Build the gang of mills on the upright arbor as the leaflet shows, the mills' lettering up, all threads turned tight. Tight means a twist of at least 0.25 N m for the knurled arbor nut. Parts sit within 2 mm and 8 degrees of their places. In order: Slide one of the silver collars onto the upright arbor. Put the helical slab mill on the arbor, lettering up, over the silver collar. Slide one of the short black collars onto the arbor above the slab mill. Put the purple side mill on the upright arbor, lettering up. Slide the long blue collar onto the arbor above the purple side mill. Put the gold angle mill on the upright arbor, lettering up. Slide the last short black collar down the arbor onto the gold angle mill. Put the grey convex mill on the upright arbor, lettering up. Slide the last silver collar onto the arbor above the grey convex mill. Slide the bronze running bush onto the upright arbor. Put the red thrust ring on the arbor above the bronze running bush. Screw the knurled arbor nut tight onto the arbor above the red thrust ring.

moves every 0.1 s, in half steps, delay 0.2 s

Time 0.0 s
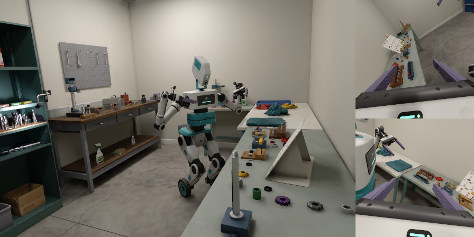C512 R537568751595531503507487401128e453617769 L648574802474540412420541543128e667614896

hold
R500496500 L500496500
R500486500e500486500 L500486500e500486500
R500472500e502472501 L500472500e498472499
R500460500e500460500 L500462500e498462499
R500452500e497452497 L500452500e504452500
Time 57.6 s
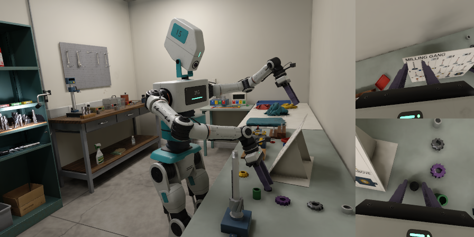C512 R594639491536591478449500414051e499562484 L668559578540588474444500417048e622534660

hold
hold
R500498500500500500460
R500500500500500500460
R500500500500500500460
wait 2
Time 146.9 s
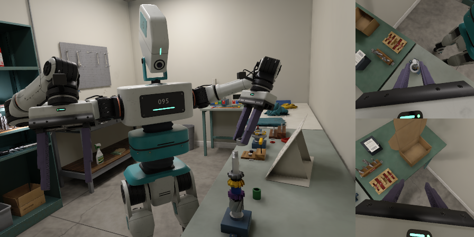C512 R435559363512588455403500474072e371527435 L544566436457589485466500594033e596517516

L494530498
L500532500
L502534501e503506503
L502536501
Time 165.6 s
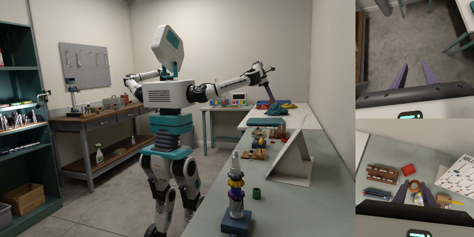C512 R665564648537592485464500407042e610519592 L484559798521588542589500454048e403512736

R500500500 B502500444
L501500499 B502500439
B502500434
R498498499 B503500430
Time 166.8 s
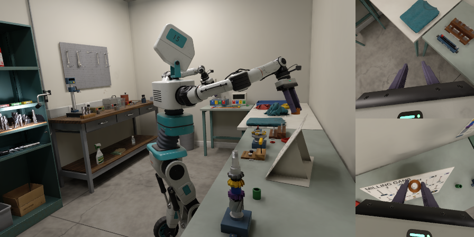C512 R647564538521592467417500445042e569519524 L585559764541588522546500411048e484512760

B503500419
B502499421
B502499424
B503500428
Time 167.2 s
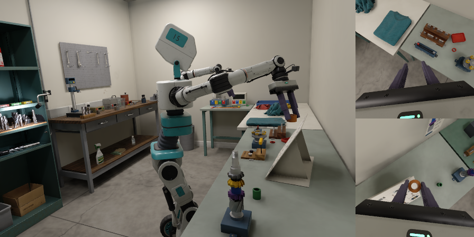C512 R621564499512592463405500468042e542519505 L618559734545588511523500403048e519512756

B503500431
B502500435
L498498502 B502500440
B502500445
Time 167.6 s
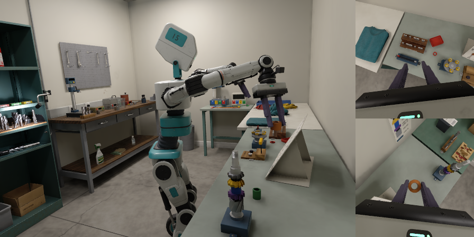C512 R590564471504592461400500490042e514519495 L640559701547588500500500400048e548512744

R501498504 B502500451
B502500457
R501498502 B501500463
B501500469
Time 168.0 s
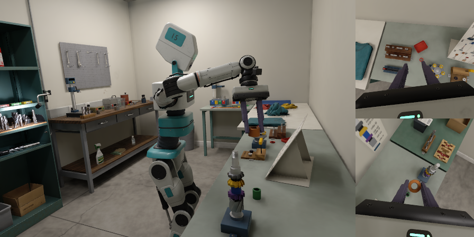C512 R562564455497592461400500508042e492519491 L651559673546588492483500401048e568512731

R501498502 L499500503 B501500476
R503498501 B501500484
R504498503500498500500 L500502504 B500500491
L499500503
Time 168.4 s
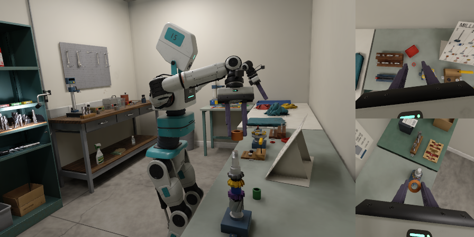C512 R546564448493592462402500517042e479519491 L655559656545588488473500404048e578512722

hold
R500498500
hold
hold
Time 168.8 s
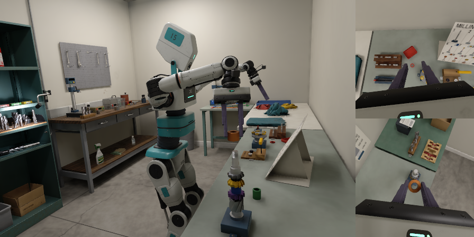C512 R543564448493592462402500518042e477519491 L655559654545588487472500404048e579512721

R500498500
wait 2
R496500480
R492502456
R490504444
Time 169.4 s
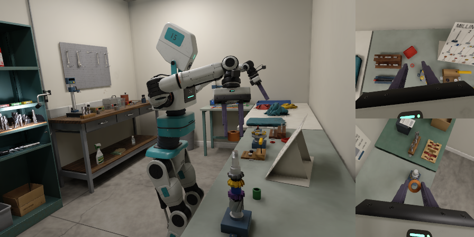C512 R543564448493592462402500518042e477519491 L655559654545588487472500404048e579512721

R490504444
R492510456
R495518471
R497524486
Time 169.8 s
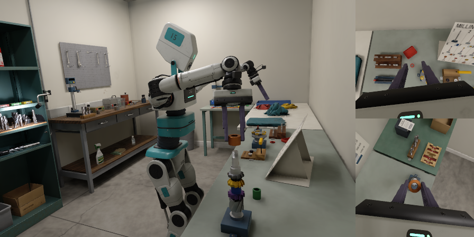C512 R541565437493592462402500518042e479519491 L655559654545588487472500404048e579512721

R498528496
R501528502
R501528502
R500532500
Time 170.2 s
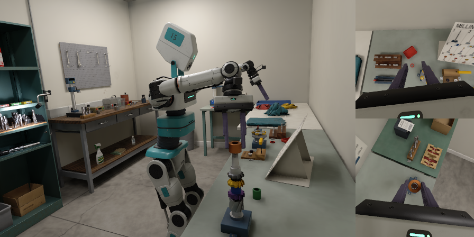C512 R541570433493592462402500518042e479521491 L655559654545588487472500404048e579512721

R498536501
R501536502
R501532502
R501524502
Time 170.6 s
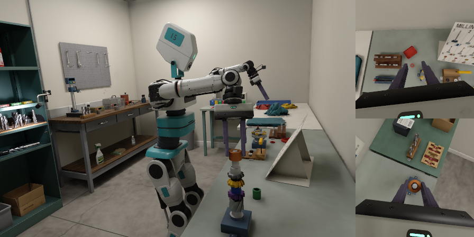C512 R541577433493592462402500518042e478524490 L655559654545588487472500404048e579512721

R501516502
hold
R500502500
hold
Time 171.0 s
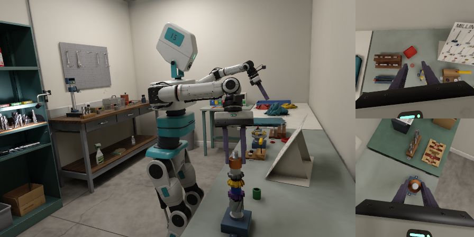C512 R541583433493592461402500518042e477526490 L655559654545588487472500404048e579512721

hold
R500502500500500500515
hold
hold
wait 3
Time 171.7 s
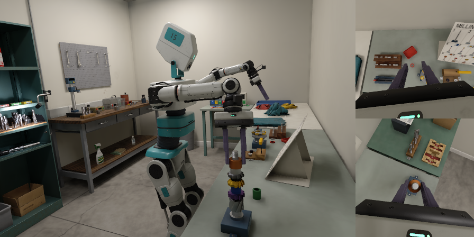C512 R541583433493592462402500518052e477526490 L655559654545588487472500404048e579512721

R500486500
R500464500
R506440506500496500500 L503514501500504500504
R513422516500488500500e506468506 L508538502500512500500
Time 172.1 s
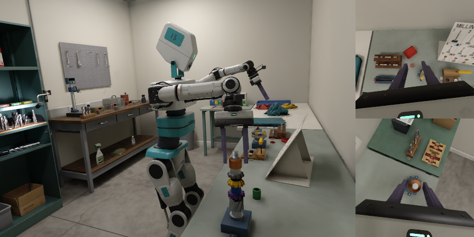C512 R541581433493592462402500518057e477526490 L655559654545588487472500404048e579512721

R525424534498474501500 L516566505501520502500
R541444555496458500500 L523588508501526502500
R552462565496448500500 L523600508500530500500
R554468571497446499500 L523604508500532500500
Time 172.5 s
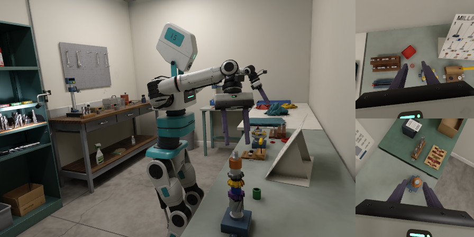C512 R545566438499592460400500503057e478520491 L658570654543589483461500408052e580516722

R556474574497446499500 L524604507501534502500e510532497
R559486575497446499500 L525604509501532502500e513530491
R559496575497446499500 L523604508500532500500e517536486
R558500578498446496500 L523604508500532500500e521542480
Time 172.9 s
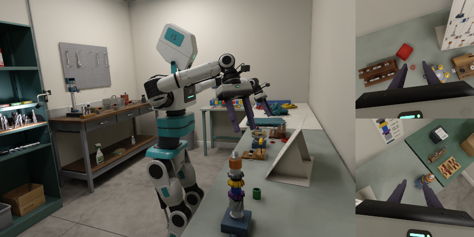C512 R557560454516590460407500463057e475519491 L663593656536589473440500420052e582524723

R556500579498448496500 L523602508500532500500e525542470
R552500574499450498500 L521598509500530500500
R546500564499456498500 L515586508502524499500
R534500550501466497500 L508566502502512499500
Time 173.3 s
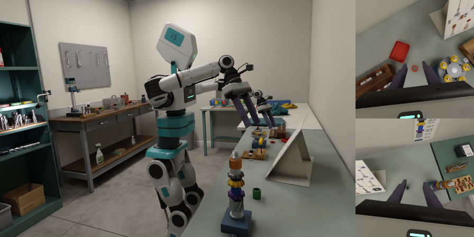C512 R570559471532589467429499429057e475519491 L668616658528590466423499437052e586533718

R521500530501480497500 L503540501
hold
R501500502 L500502500
R499500498500500500500
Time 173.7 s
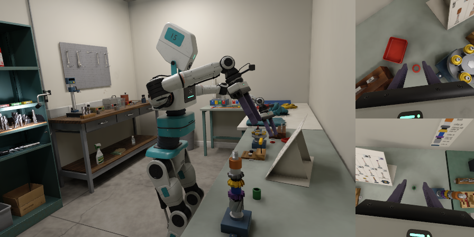C512 R576559480539588475446500416057e477520491 L670628659525590464418500443052e589541713

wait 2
R500500500
L500502500
L498518501
L496536502
L496542502
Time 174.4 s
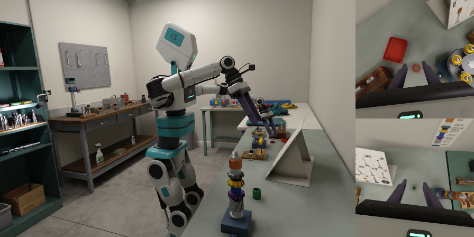C512 R576559480540588475446500416057e477520491 L670628659525590464418500443052e589541713

L498538501500502500500
L498532501
L498526501
L500514500
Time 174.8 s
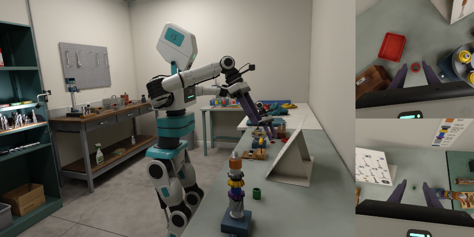C512 R576559480540588475446500416057e477520491 L669637659525590464418500443052e590545711

hold
hold
hold
L500500500500500500460
L500500500500500500460
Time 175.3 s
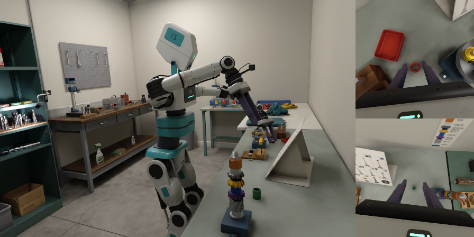C512 R576559480540588475446500416057e477520491 L669640659525590464417500444052e590547710

L500500500500500500460
hold
L500500500500500500460
hold
L500486500
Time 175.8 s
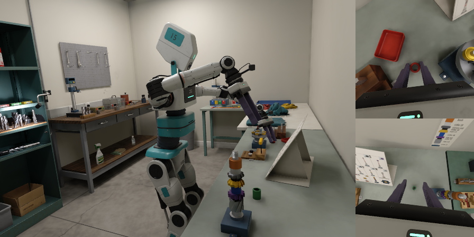C512 R576559480540588475446500416057e477520491 L669640659525590464417500444035e590547710

L499462498
L496434493500496500500
L489414481500492500500
L484406475500490500500
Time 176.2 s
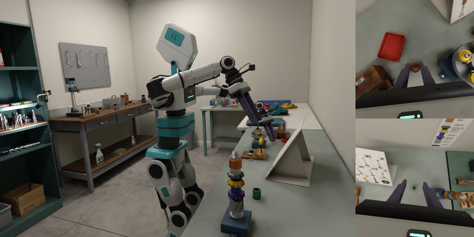C512 R576559480539588475446500416057e477520491 L669634659525590464418500443035e590545712

L482404471500490500500e489448517
L480402468498490501500e491450512
L480402468499490503500e490454507
L480404468501488502500
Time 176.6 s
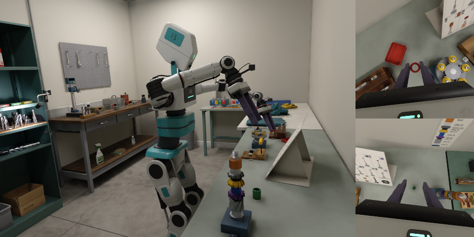C512 R576559480540588475446500416057e477520491 L665614653528590466422501437035e587534717

L480404468501488502500
L480404468500490500500
L480402468500490500500
L481404469500488500500
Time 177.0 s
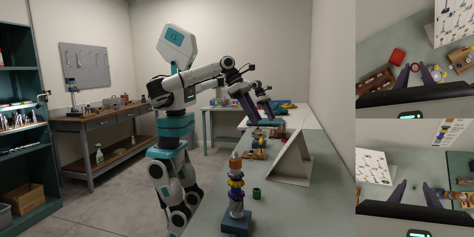C512 R576559480539588475446500416057e477520491 L661592646531590469428500430035e585525718

L482410471500488500500e498458483
L485422472498492501500e500460479
L489440479500494500500
L493464488500496500500
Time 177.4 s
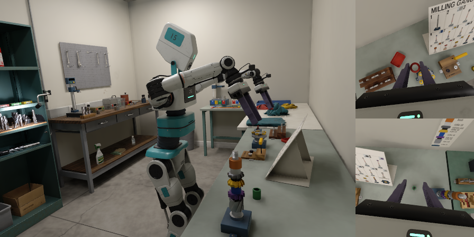C512 R576559480539588475446500416057e477520491 L657572640534590471434500425035e585516716

L498486496
hold
L500500500
hold
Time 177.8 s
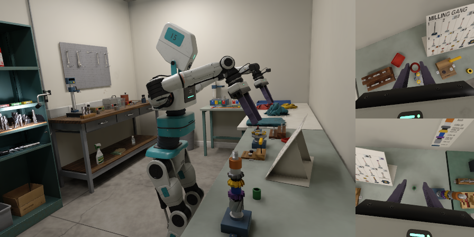C512 R576559480540588475446500416057e477520491 L655565637534590472436500423035e584512713

B500500498
B501500493
B502500485
B503500477
R499502498 L501500497 B504500470
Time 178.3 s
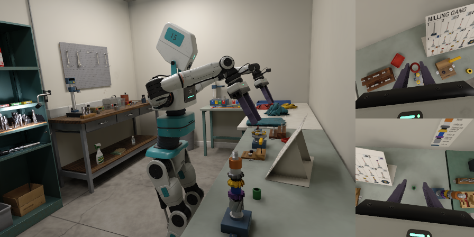C512 R575559479539588474445500416057e476520491 L656565636534590472435500424035e585512713

R497500499 B504500463
B505500455
L499500498 B506500449
R499500498 B507499443
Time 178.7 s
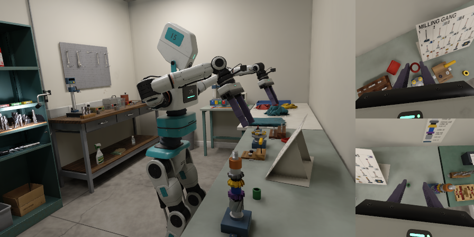C512 R563559471537588471438500421057e465520492 L657565620531590469429500430035e594512702

B507499438
L499500498 B508499433
B509500428
R499500499 B509500425
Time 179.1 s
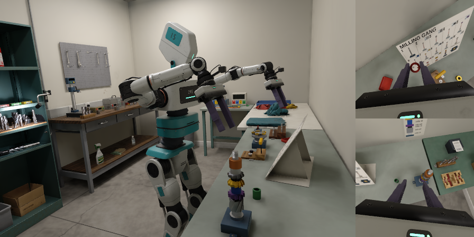C512 R537559458531588465426500433057e445520496 L656565588525590464418500443035e608512681

B509499422
L498498499 B509499420
B510499418
B510499418
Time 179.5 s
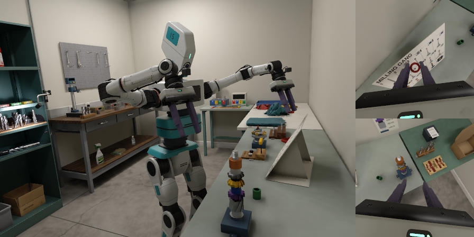C512 R501559449523588459412500452057e419520506 L646565548516590459407500463035e620512649

B510499418
B509500419
B509500421
B509499423
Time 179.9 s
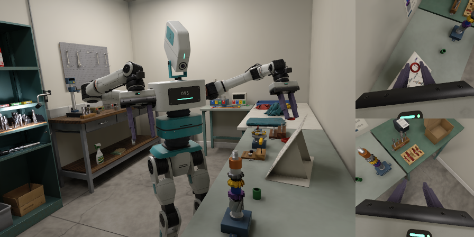C512 R459559448512588454403500475057e395520524 L625565508505590457401500488035e625512612

B509499426
B508500430
B508500435
B507500440
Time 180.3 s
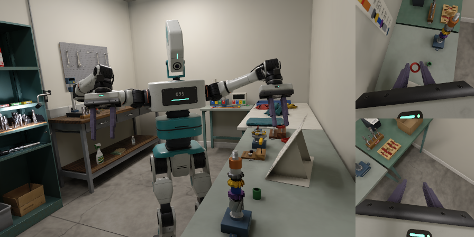C512 R421559457501588453400500499057e376520546 L596565476495590457401500512035e621512577

R502500500 L502500500 B507499445
B506499451
B505500458
R502500500 L502500502 B504500465
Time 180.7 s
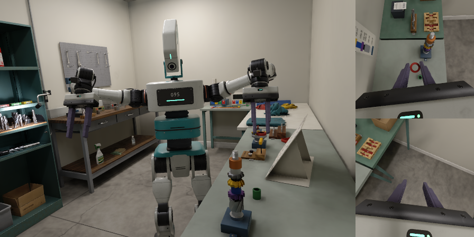C512 R393559470492588454402500518057e366520566 L569565456487590458405500530035e612512550

B503500472
B502500480
R500500498 L500498500 B502500488
R501500498 L502498501 B501500495
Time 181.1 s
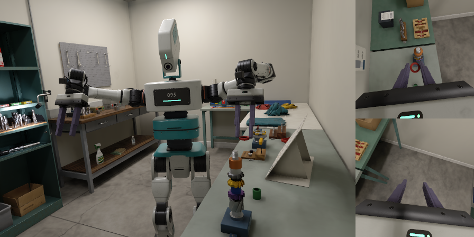C512 R378559481487588455404500529057e362520579 L551565447482590460409500540035e605512536

hold
hold
hold
R500500500
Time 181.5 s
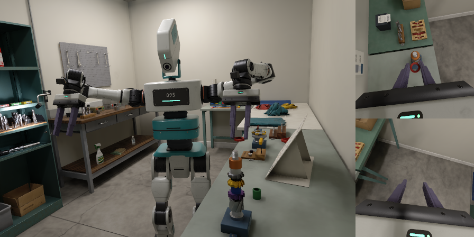C512 R375560483485588455405500531057e361520581 L548565445481590460409500543035e603512533

hold
hold
L487502481
L476504461
L469506450
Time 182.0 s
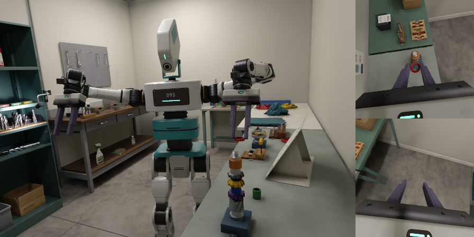C512 R376559483485588455405500531057e361520581 L547565445481590460409500542035e604512533

L469508450
L478514462
L488522478
L496528491
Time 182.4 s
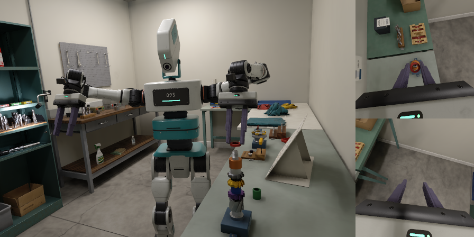C512 R376559483485588455405500531057e361520581 L541567435481590461410500543035e594512526

L500530498
L500530502
L500526500
L502522500
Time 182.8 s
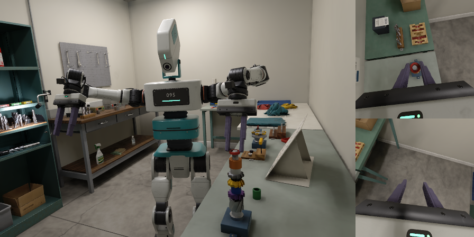C512 R376559483485588455405500531057e361520581 L540573433481590460410500543035e592514523

L500518500
hold
hold
hold
